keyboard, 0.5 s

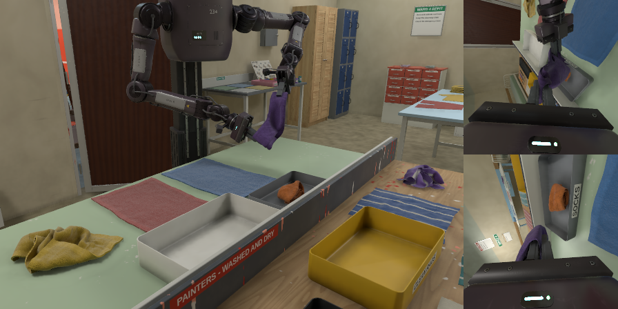R 113 372 1297, 79 42 -45, -31 90 30, 4. L 189 218 1400, -27 54 -80, 24 84 49, 6. Base. Camera 562, 0 31 95, 100 0 0

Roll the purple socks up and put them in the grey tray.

R> d1 r1 w1 i13 e7 l9 L> a1 f21 w11 k1 e1 j1 x1
